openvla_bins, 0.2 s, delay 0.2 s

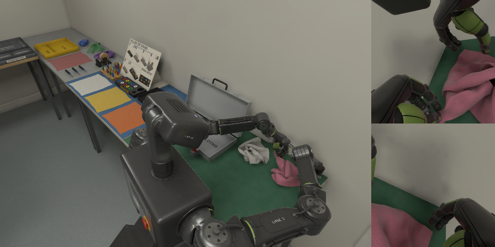R 548 233 1122, 2 79 61, 90 -29 33, 56, tips 14 11 124, 24 83 126, 6 82 126, -10 40 66, -21 39 59. L 455 152 1216, 3 79 62, -100 1 2, 0, tips 17 -49 122, 23 -62 124, 4 -52 124, -10 -43 56, -22 -42 51. Base. Camera 937, -2 -79 -62

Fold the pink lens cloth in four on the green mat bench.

128 128 128 128 128 128 146 128 128 128 128 128 128 128 128 128 128 128 128 128 128 128 127 123 124 128 128 128 0 128 128 128 128 128 128 128 128 128 128 128 128 128 128 128 128 128 128
